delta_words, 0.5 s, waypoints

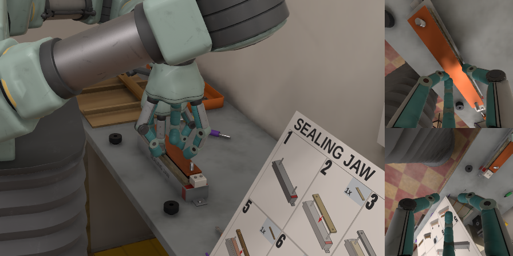R -10 489 925, 0 100 0, 88 0 48, 41, tips 0 -29 146, 25 14 146, -25 14 147. L -35 632 1185, 0 100 1, 91 0 41, 17, tips 0 37 146, 3 -4 146, -6 -4 145. Base. Camera 688, 2 44 90, 100 -4 0

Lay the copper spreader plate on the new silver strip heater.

R right 0 close 1t500500500i500499500m500500500 L down 1 tipaway 0 open 6t500504500i502499500m497498501 B500500500
